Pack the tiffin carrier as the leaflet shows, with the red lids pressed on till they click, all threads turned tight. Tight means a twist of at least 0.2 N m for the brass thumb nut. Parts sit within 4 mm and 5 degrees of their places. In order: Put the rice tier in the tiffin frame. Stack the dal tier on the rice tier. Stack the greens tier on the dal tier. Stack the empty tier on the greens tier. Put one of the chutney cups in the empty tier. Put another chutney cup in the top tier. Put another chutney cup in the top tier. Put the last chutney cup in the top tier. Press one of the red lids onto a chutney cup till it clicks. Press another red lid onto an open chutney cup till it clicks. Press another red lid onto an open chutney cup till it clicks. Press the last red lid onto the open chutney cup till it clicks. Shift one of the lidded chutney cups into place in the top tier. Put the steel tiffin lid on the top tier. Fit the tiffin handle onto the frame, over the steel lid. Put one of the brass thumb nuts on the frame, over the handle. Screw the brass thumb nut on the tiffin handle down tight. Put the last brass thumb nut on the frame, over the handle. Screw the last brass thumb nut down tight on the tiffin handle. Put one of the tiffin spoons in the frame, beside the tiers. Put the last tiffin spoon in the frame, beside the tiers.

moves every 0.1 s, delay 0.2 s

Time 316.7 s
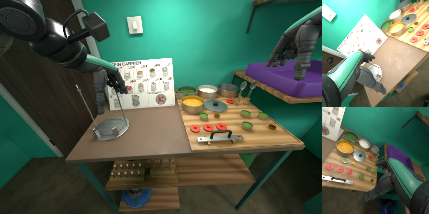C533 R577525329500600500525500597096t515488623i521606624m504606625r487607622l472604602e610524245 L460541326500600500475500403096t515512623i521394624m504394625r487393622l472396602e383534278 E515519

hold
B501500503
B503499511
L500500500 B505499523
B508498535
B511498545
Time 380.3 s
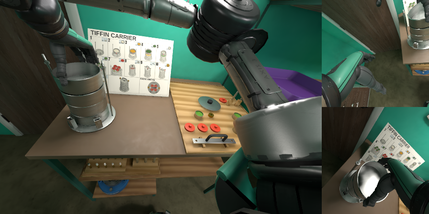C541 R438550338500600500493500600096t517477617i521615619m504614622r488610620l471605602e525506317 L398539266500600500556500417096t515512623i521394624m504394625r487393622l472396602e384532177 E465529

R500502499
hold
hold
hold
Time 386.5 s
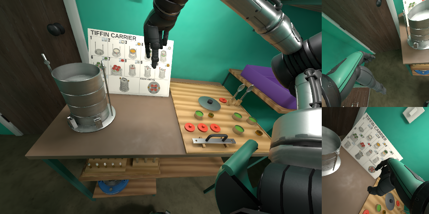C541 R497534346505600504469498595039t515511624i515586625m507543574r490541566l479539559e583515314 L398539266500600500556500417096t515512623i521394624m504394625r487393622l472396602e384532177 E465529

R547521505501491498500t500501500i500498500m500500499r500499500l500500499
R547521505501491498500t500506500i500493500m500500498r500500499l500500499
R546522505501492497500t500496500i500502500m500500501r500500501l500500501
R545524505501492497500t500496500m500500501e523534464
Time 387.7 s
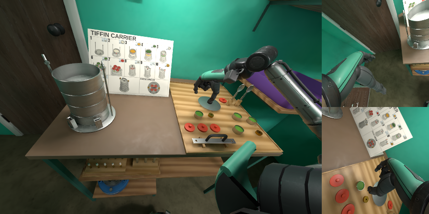C541 R554568352512599512435499576036t515511624i515582625m506543574r490540566l478539560e616554272 L398539266500600500556500417096t515512623i521394624m504394625r487393622l472396602e384532177 E465529

R504521500e500504491
R501510500
R500503500
hold
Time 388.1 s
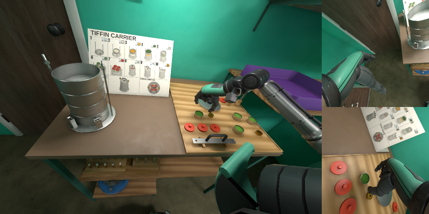C541 R560581353513598513429500571036t515511624i515582625m506543574r490541566l478539560e616558264 L398539266500600500556500417096t515512623i521394624m504394625r487393622l472396602e384532177 E465529

hold
R499501499
R497509496
R496518493
R497520495
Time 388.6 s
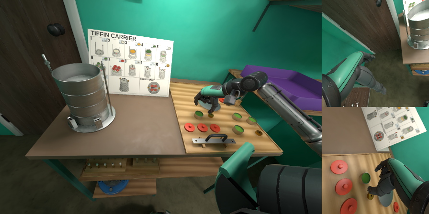C541 R559583353513598514429500571036t515511624i515582625m506543574r490541566l478539560e616558263 L398539267500600500556500417096t515512623i521394624m504394625r487393622l472396602e384532177 E465529

R498518498e499503496
R500511500
R500505500
hold
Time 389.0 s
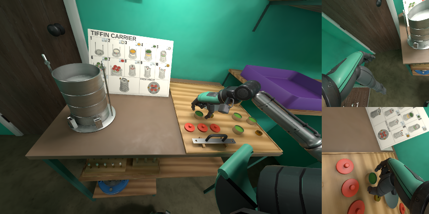C541 R558590351513598513429500571036t515511624i515582625m506543574r490540566l478539560e616559261 L398539267500600500556500417096t515512623i521394624m504394625r487393622l472396602e384532177 E465529

hold
hold
Rt500506500i500495500
hold
Ri500495500
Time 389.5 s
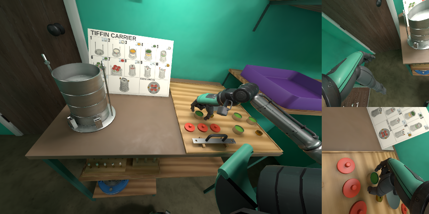C541 R558592351513598513429500571036t515511624i515582625m506543574r490540566l478539560e616559260 L398539266500600500556500417096t515512623i521394624m504394625r487393622l472396602e384532177 E465529

Rt500504500i500495500
Rt500503500i500495500
Rt500503500i500495500
Rt500504500i500495500
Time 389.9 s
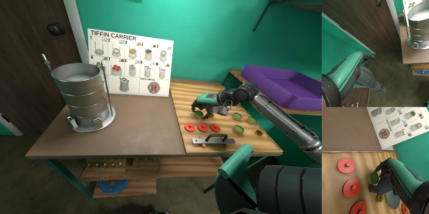C541 R558592351513598513429500571026t515518624i515575625m506543574r490540566l478539560e616559260 L398539266500600500556500417096t515512623i521394624m504394625r487393622l472396602e384532177 E465529

Ri500498500
Rt500503500i500497500
Rt500507499i500493499m500500498r500500498l501500498
Rt500511498i501488497m500500497r500500497
Rm500500497l501501497
R500496502t501512498i502487498m500500497r500500497l501500497
R499489504t501513498i501489498m500500497r500500497
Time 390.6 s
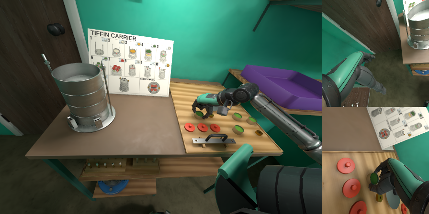C541 R558592351513598513429500571022t515520624i515571625m506543572r490540564l479539558e616559260 L398539266500600500556500417096t515512623i521394624m504394625r487393622l472396602e384532177 E465529

R492482510m500500497l500500498
R481479519500499500500m500500497r500500497l500500498e498489533
R469477522e495484543
R459475518m500500497r500500497l500501498e492479546
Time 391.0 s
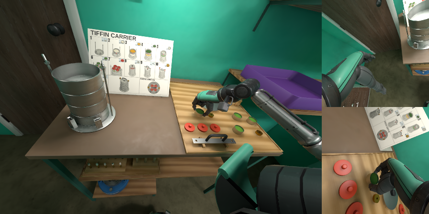C541 R556586354513598514429500571022t515520625i515571625m506543568r490540561l479539555e616556269 L398539266500600500556500417096t515512623i521394624m504394625r487393622l472396602e384532177 E465529

R454474512
R452475508500499500500
R452475506m500501498r499501498l500501498
R451476504
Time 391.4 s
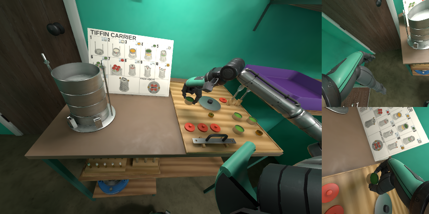C541 R538575361513598513429500570022t515520625i515571625m506543565r491540558l479540553e611545288 L398538266500600500556500417096t515512623i521394624m504394625r487393622l472396602e384531177 E465529

R451477503
R451477501500499500500m500501499r500502499l500501499
R451477499e469467528
R450477498
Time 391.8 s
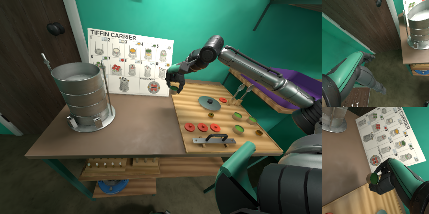C541 R519566363513598513428500569022t515520625i515571625m506544563r490541556l478541551e604535300 L398538266500600500556500417096t515512623i521394624m504394625r487393622l472396602e384532177 E465529

R450477498
R450479497501499500500
R450479495
R450479494e458474513
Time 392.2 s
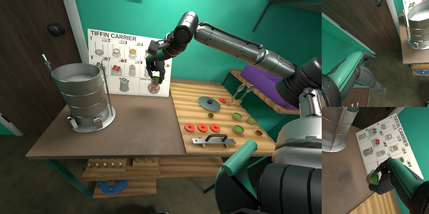C541 R498557363513598513427501569022t515520625i515571625m506545563r490543556l478542551e589522313 L398539267500600500556500417096t515512623i521394624m504394625r487393622l472396602e384532177 E465529

R451479492500499501500e457474509
R451479491
R450480489
R450482487
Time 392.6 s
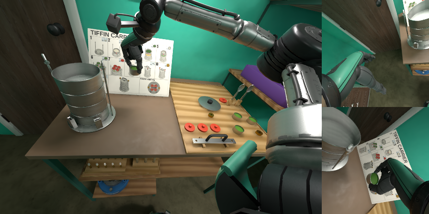C541 R476548360513598514427501568022t515520625i515571625m506545563r490543556l478542551e570510318 L398539266500600500556500417096t515512623i521394624m504394625r487393622l472396602e384532177 E465529

R452484483501499500500e457485498
R456487478e460486495
R466492475e469489494
R480502476
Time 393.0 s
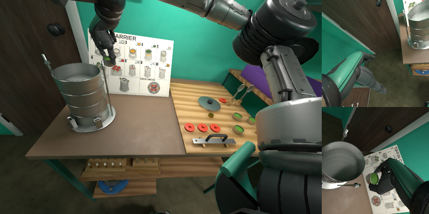C541 R452540353514598514426501567022t515520625i515571625m506545563r490543556l478542551e546502319 L398539267500600500556500417096t515512623i521394624m504394625r487393622l472396602e384532176 E465529

R492506484
R499505493
R501503498499499501500
hold
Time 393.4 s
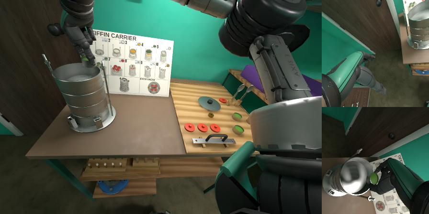C541 R444540345513598515426500567022t515520625i515571625m506545563r490543556l478542551e541500318 L398539266500600500556500417096t515512623i521394624m504394625r487393622l472396602e384532177 E465529

R500500500500500500500
hold
hold
hold
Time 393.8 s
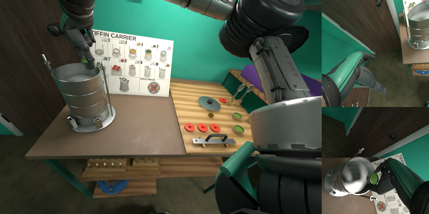C541 R444541345513598514425500567022t515520625i515571625m506545563r490543556l478542551e542501318 L398539267500600500556500417096t515512623i521394624m504394625r487393622l472396602e384532177 E465529

R500512501
R499524502
R499526501
R499521500e500504502
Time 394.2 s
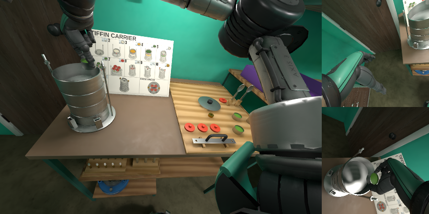C541 R444543345513598514425500567022t515520625i515571625m506545563r490543556l478542551e542501319 L398539267500600500556500417096t515512623i521394624m504394625r487393622l472396602e384532177 E465529

R500514500
R500508499
R501505499
R500503500
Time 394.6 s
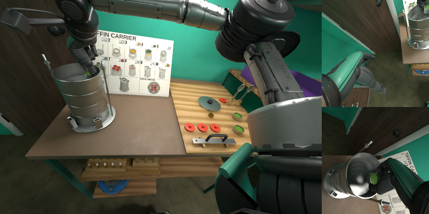C541 R444552345513598514425500567022t515520625i515571625m506545563r490543556l478542551e542504320 L398539266500600500556500417096t515512623i521394624m504394625r487393622l472396602e384532177 E465529

R500502500
hold
hold
hold
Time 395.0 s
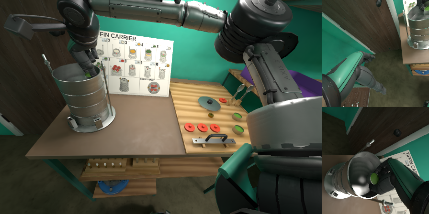C541 R443553345513598514425500567022t515521625i515571625m506545563r490543556l478542551e541505320 L398539267500600500556500417096t515512623i521394624m504394625r487393622l472396602e384532177 E465529

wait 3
Rt501506499i501494499
Rt500499500i500499500
Ri500501500
Rt500498500i500502500
Rt500498500i500502500
Rt500497500i500503500
Rt500497500i500504500m500499504r500500503l500498503
Rt500499500m500498507r500499504
Rm500498507r500498507l501498506
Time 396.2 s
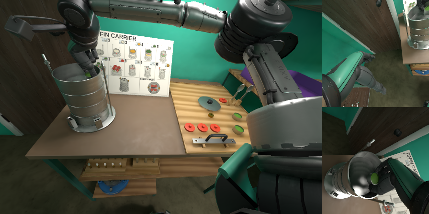C541 R444554345513598514425500567028t514517625i515574626m506545563r490543556l478542551e542505320 L398539266500600500556500417096t515512623i521394624m504394625r487393622l472396602e384532177 E465529

Rm500500507
R500493500m500500505r500500504
R500481500r500500502l500500502
R502468500r500500502l500500502
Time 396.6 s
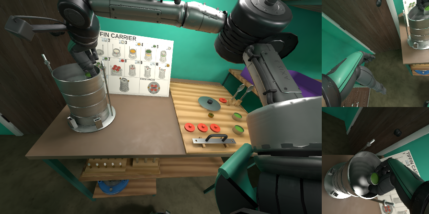C541 R444554345513598514425500567029t514516625i515577626m506543572r490541563l479540557e542504320 L398539267500600500556500417096t515512623i521394624m504394625r487393622l472396602e384532177 E465529

R505457499499500501500e503486493
R516454499498499502500r500500502
R531459498497499502500r500499501l500500501
R544472498497499502500
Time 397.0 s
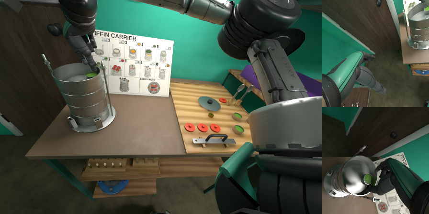C541 R445539345512598513425500567029t514516625i515577626m506543574r490541565l478539559e545500318 L398539267500600500556500417096t515512623i521394624m504394625r487393622l472396602e384532177 E465529

R552484497497499502500
R555494497497499502500e552512496
R556501496497499501500e553516493
R556505496497499501500e551522491
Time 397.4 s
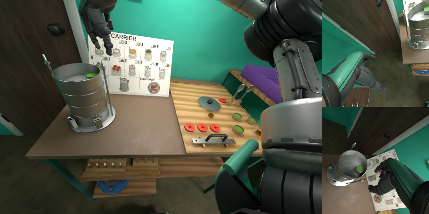C541 R464528344508599510424500565029t514516625i515577626m506543574r490540566l478539559e565503317 L398539267500600500556500417096t515512623i521394624m504394625r487393622l472396602e384532177 E465529

R556508496497499502500e550528488
R555511496496499502500e548532485
R555513496496498501500e544534482
R555514496497498501500e541536478
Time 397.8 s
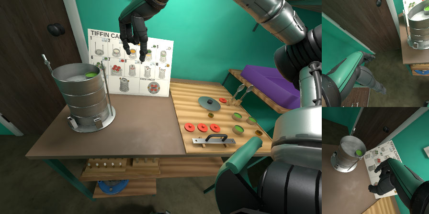C541 R485530342505600507423499564029t514516625i515577626m506543574r490540566l478539559e581510314 L398539266500600500556500417096t515512623i521394624m504394625r487393622l472396602e384532177 E465529

R554516496497499501500
R553517496497499502500
R553518497497499502500
R553519497496499501500
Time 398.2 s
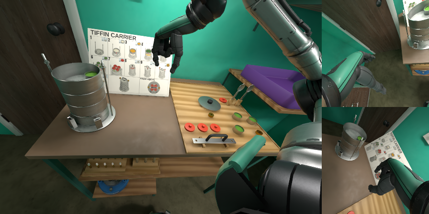C541 R511537340501600502422500563029t514516625i515577626m506543574r490540566l478539559e603531301 L398539266500600500556500417096t515512623i521394624m504394625r487393622l472396602e384532177 E465529

R553519497496499501500
R553519497497499501500
R552520496497499502500
R552521496497499502500
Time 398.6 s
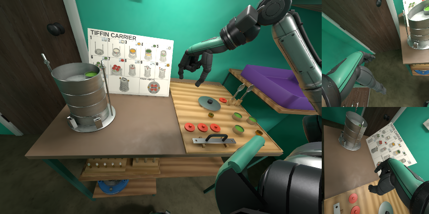C541 R531544339498600498421500562029t514516625i515577626m506543574r490540566l478539559e610544290 L398539266500600500556500417096t515512623i521394624m504394625r487393622l472396602e384532177 E465529

R552521497497499501500
R551521497497499501500
R550522497497499502500
R550523497497499502500e503508470
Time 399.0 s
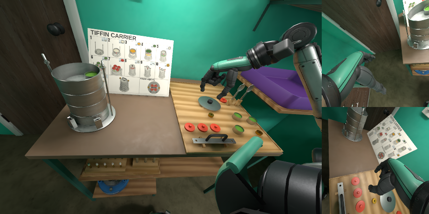C541 R556554337495600493420500560029t514516625i515577626m506543574r490540566l478539559e615559271 L398539266500600500556500417096t515512623i521394624m504394625r487393622l472396602e384532177 E465529

R550523497497499501500
R550524497497499501500
R550525498497499502500
R548525498497499502500e502497485
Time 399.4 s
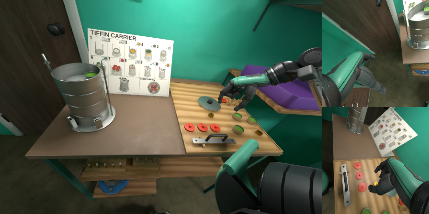C541 R578564336492599489419500559029t514516625i515577626m506543574r490540566l478539559e615562260 L398539266500600500556500417096t515512623i521394624m504394625r487393622l472396602e384532177 E465529

R546526497497499501500e503493488
R539525497498499501500
R527523498
R515518500499499500500
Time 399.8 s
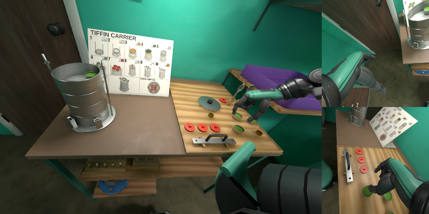C541 R598576334488598484418500558029t514516625i515577626m506543574r490540566l478539559e616561255 L398539266500600500556500417096t515512623i521394624m504394625r487393622l472396602e384532177 E465529

R505509500
R500503500
hold
R500500500
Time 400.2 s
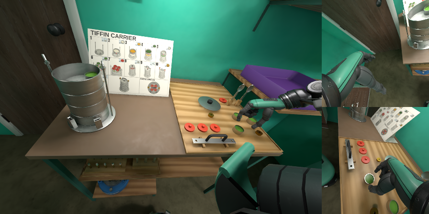C541 R604582334488598483418500557029t514516625i515577626m506543574r490540566l478539559e616561254 L398539266500600500556500417096t515512623i521394624m504394625r487393622l472396602e384532177 E465529

hold
hold
R496509499t500495500i500505500
R493518497
R495521498
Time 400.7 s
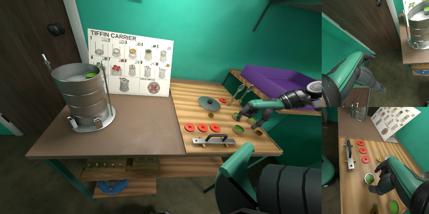C541 R603583334488598483418500557029t514516625i515577626m506543574r490540566l478539559e616561254 L398539266500600500556500417096t515512623i521394624m504394625r487393622l472396602e384532177 E465529

R498518499e497507495
R500511500t501499500e497507498
R500505500
hold
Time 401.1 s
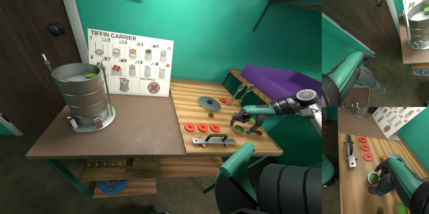C541 R601591333488598483418500557036t514512625i515582626m506543574r490540566l478539559e615564252 L398539266500600500556500417096t515512623i521394624m504394625r487393622l472396602e384532177 E465529

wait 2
Rt500503500i500497500
Rt500505500i500495500
hold
Rt500504500i500495500
